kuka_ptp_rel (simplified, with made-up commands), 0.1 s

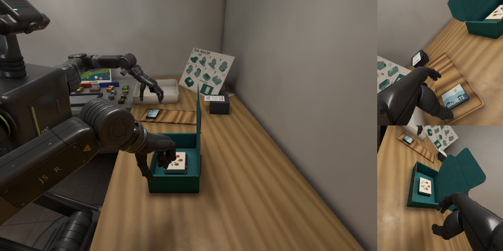R joints 106 62 -82 110 101 -64 -13, 486 -200 174, 8 -3 -100, 50 87 1, 36, tips 15 21 124, 24 72 125, 6 73 125, -10 40 66, -22 39 59. L joints 104 109 -90 129 83 -57 14, 362 423 105, 2 -2 -100, -99 14 -3, 91, tips 15 7 124, 24 -99 125, 6 -100 125, -10 -41 66, -21 -39 59. Torso joints 189. Base. Camera 573 -594 539, -1 86 -51, 100 0 -1

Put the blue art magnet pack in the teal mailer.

R: GRIP(35.7)
L: PTP_REL {A1 -1.77, A2 -0.17, A3 -2.53, A4 0.21, A5 -3.35, A6 3.41, A7 1.90}
L: GRIP(80.0)
